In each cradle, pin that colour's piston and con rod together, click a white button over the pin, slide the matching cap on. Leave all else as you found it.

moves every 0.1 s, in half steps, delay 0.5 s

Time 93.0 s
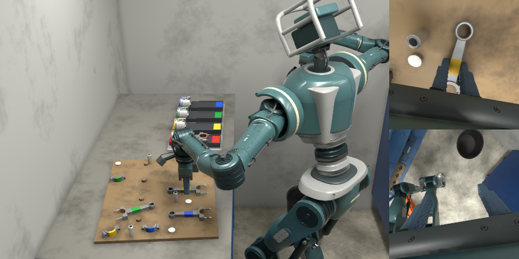C529 R616711742500600500572500569080e687676729 L478749597500600500501500600019e508685530

L521468630500504500500
L523488635
L523498637502504499500e419438632
L525500637502504499500
L523498637502504499500
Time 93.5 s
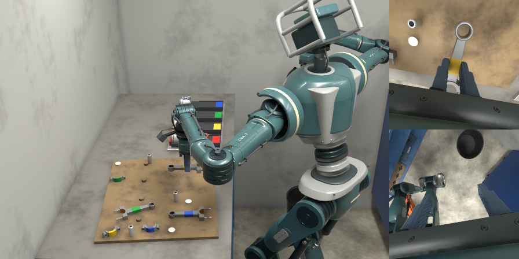C529 R616711742500600500572500569080e687676729 L480730608500600500502500600019e502683534

L523500637502504499500
L523500637502504499500
L524500639502504499500
L523498637502504499500e507482640
L523500637502504501500
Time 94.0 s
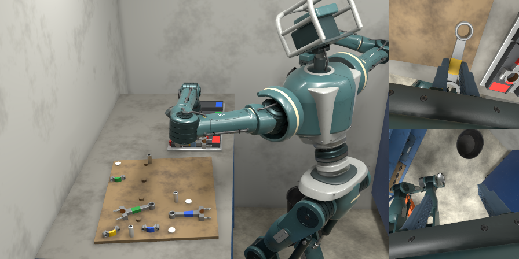C529 R616711742500600500572500569080e687676729 L486727646501600499506501600019e476665573

L521504636502504501500
L522514633
L517534616502502499500
L513552590
L503556551
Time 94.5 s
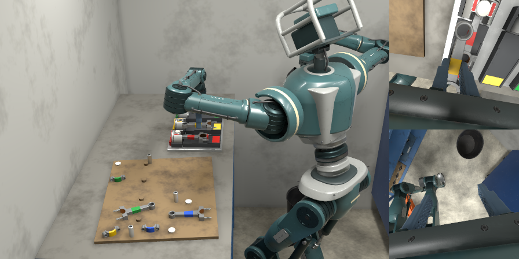C529 R616711742500600500572500569080e687676729 L492727678501600499509501600019e474661603

L498548520501502502500e511520522
L494530502
hold
hold
hold
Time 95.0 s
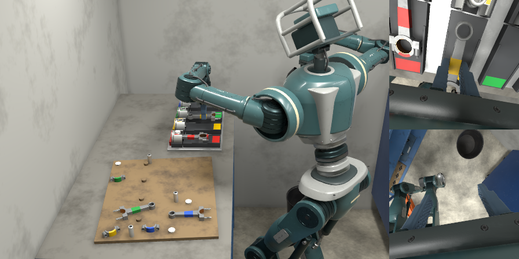C529 R616711742500600500572500569080e687676729 L497735707501600499511501599019e483666633

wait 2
L498512501
L494524502502500501500
L488524502
L480514502
L473506502
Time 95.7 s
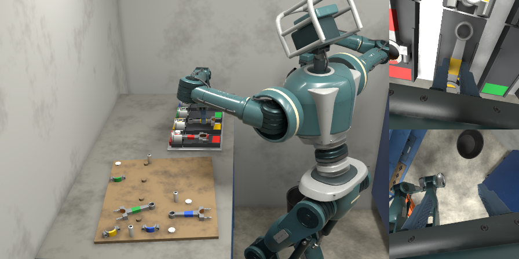C529 R616711742500600500572500569080e687676729 L497740708500600499512501599019e484669636

L471502502
L471498502
L473498502
L474498504
L476498503
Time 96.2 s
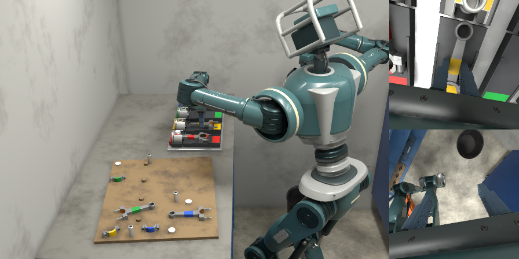C529 R616711742500600500572500569080e687676729 L494745708500600500512500599019e484671636

L486498502
hold
hold
hold
L496500499501500502516
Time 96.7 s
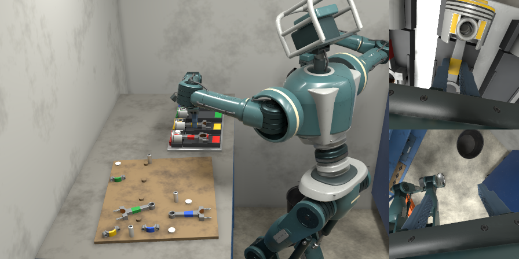C529 R616711742500600500572500569080e687676729 L486745709500600500512500599019e483673636

hold
hold
hold
hold
hold
hold
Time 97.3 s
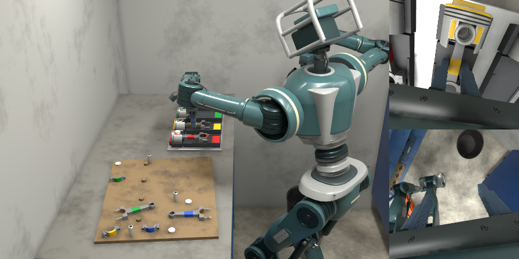C529 R616711742500600500572500569080e687676729 L485745709500600501511499599029e483673635

hold
L502478499
L499454496
L492432473500496500500e487456471
L482426443500492500500
L470440409500484500500
L463466386499480498500
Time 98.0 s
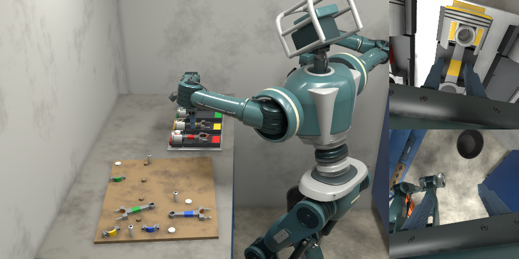C529 R616711742500600500572500569080e687676729 L485745709500600501512500599035e483673635

L459486373499476498500e466488376
L460496370500472500500e477490371
L460502370498470501500
L459502368498470499500
L458502369498468499500
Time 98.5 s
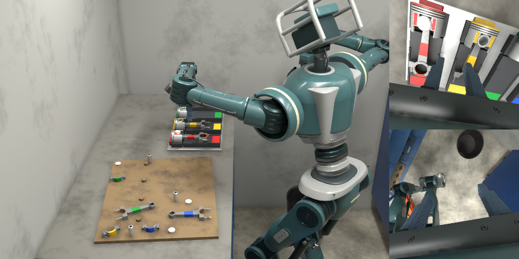C529 R616711742500600500572500569080e687676729 L480729692500600501502499600035e476663617

L458502369498466499500
L458500371498466501500
L460500370498464501500
L459500368500464500500
L460502370499464498500
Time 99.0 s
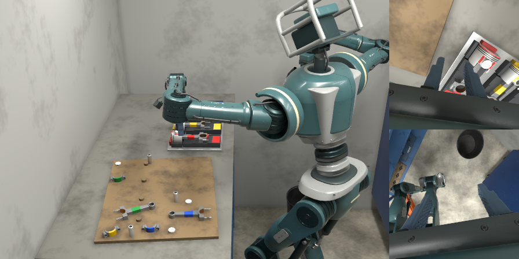C529 R616711742500600500572500569080e687676729 L471728662500600501479499598035e473663590

L460502370498464499500
L460500370498466501500
L460500370498466501500
L460500370498466501500e558538444
L460502370500466500500e554536452
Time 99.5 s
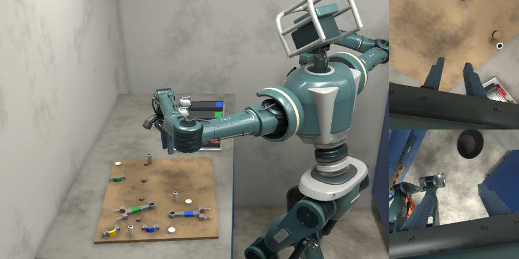C529 R616711742500600500572500569080e687676729 L460728628500600501449499586035e481671559

L461500372500468500500e549534462
L460500370498470499500e541524471
L459500373498472501500e531518480
L459502373498474501500e526510484
L459504374498476501500e516508491
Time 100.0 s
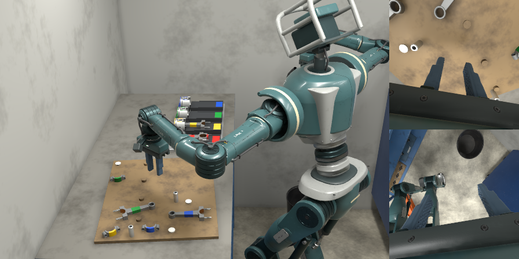C529 R616711742500600500572500569080e687676729 L450728594500600500425500566035e497680538

L464510383498480501500
L467516399500484500500
L477526432
L485528465499498502500
L493520490
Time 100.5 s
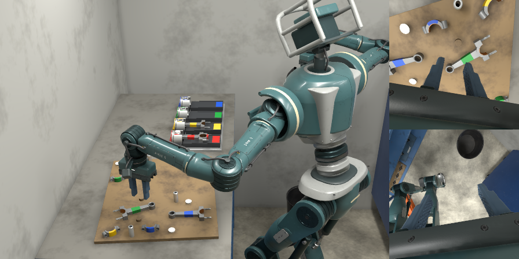C529 R616711742500600500572500569080e687676729 L440728560500600500411500545035e507687531

L497508497
hold
hold
hold
hold
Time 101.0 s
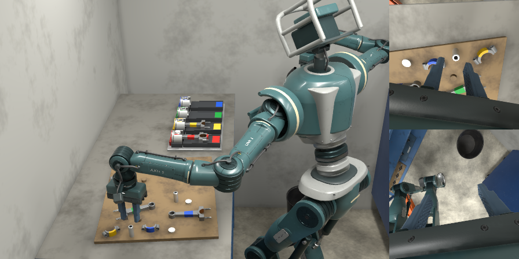C529 R616711742500600500572500569080e687676729 L434734542500600500407500536035e508687530

L499500502
hold
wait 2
L499518502
L497534505
L497542503
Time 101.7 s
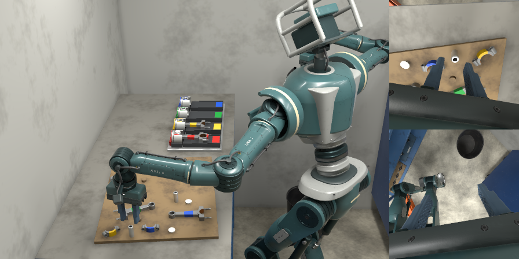C529 R616711742500600500572500569080e687676729 L434734542500600500407500536035e508687530

L498538501
L500524500
hold
hold
hold
hold
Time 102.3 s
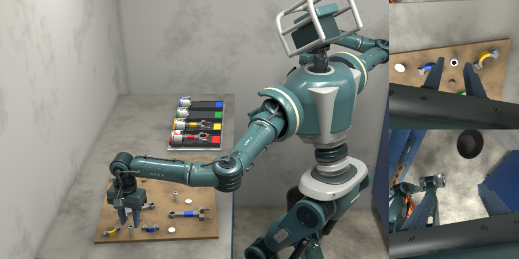C529 R616711742500600500572500569080e687676729 L434741542500600499407500536035e507687530

hold
L499500498
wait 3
L500500500500500500465
hold
hold
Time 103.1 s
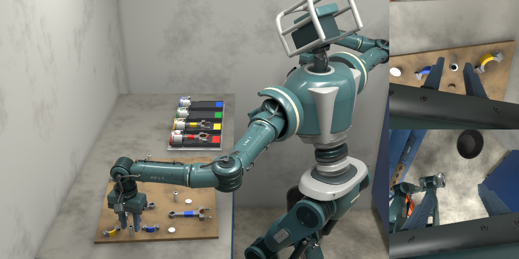C529 R616711742500600500572500569080e687676729 L434743542500600500407500536035e508687530

hold
hold
hold
hold
hold
L502478499e500506500
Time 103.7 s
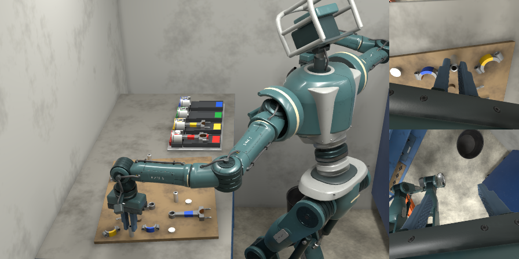C529 R616711742500600500572500569080e687676729 L434743542500600500407500536015e508687530

L503452503e498504501
L505422517500504500500e494496502
L509408537500508500500e487492506
L516416572499514498500
L522440604499520498500
L527468623499526498500
L530486631500528500500
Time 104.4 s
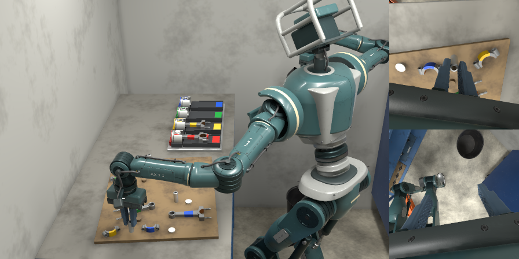C529 R616711742500600500572500569080e687676729 L434734543500600500407500537015e508687530

L531498635502528499500
L529502635502530499500
L529502635502532499500
L531500635502534499500
L531500635502534499500
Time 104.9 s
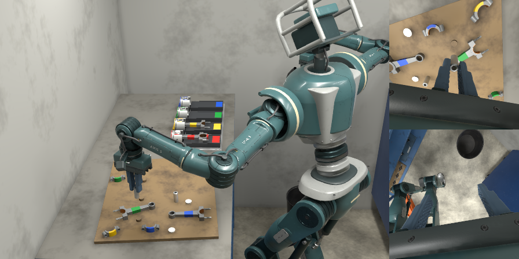C529 R616711742500600500572500569080e687676729 L439721566500600499414500552015e504685532

L529500635502534499500
L529500634502534499500e446462577
L530500633500536500500e449458585
L530498633500536500500e453462592
L530498633502536499500e458468601
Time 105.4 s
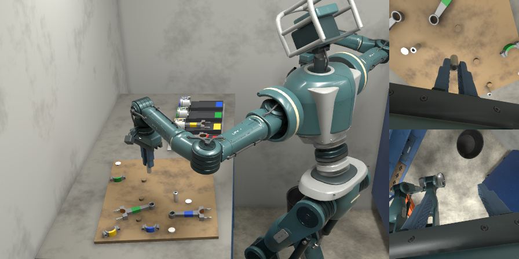C529 R616711742500600500572500569080e687676729 L447721600500600499432500573015e494678541

L530500633502534499500e465470609
L530500633502534501500e473472615
L530500633502532501500e481478621
L530498633502532499500e490484624
L530498633500530500500e500490630
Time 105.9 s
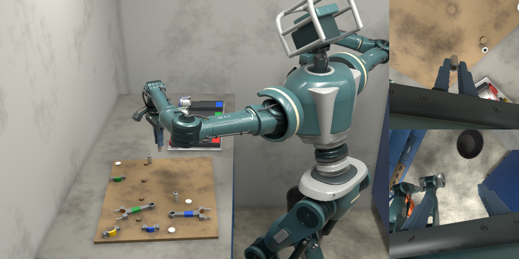C529 R616711742500600500572500569080e687676729 L455721635500600499459501591015e480669562

L530500633500528500500e511496631
L530500633502526501500e521500630
L530502631502524501500e532506626
L527506621502520501500e540512617
L524514606502516499500e545516605
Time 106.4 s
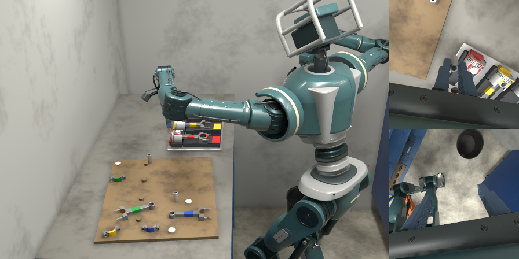C529 R616711742500600500572500569080e687676729 L462721670501600500487500599015e473662592

L515522571
L505528538501502502500
L498518515501500502500
hold
L499500498
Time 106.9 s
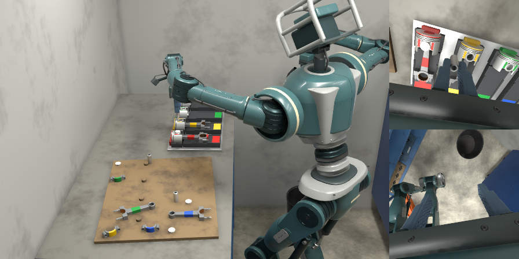C529 R616711742500600500572500569080e687676729 L471722705501600500510500600015e482664631

L499500498
hold
hold
L500510500
L499520498
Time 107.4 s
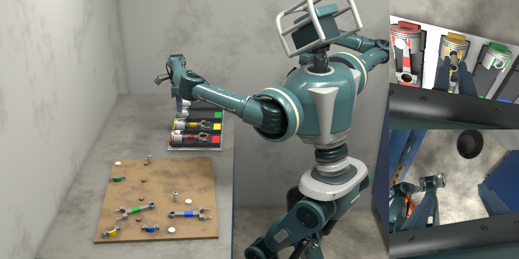C529 R616711742500600500572500569080e687676729 L472726711500600500511500599015e485666637

L498526499
L498526501
L500528500
L500526500
L500524500
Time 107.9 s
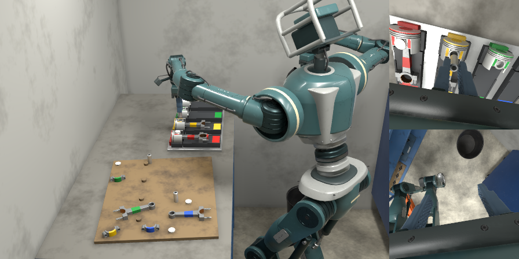C529 R616711742500600500572500569080e687676729 L472727710500600500511500599015e485667637

L500522500
L500514500
hold
hold
L500500500500500500518
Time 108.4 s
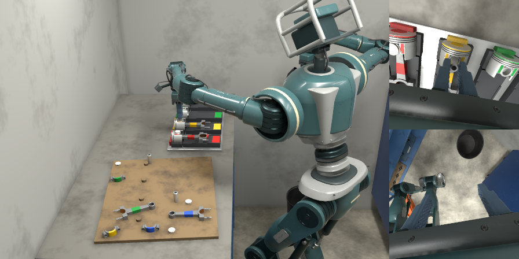C529 R616711742500600500572500569080e687676729 L471734710500600500511500599015e485670637

hold
hold
hold
hold
hold
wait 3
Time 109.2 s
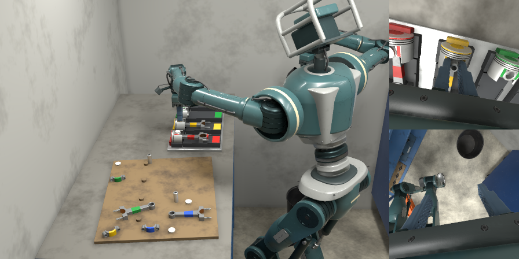C529 R616711742500600500572500569080e687676729 L471737710500600500511500599015e485672637

hold
L500480494500500500503
L500460479
L498456444502496499500e468464437
L495468408500490500500
L492482379500484500500
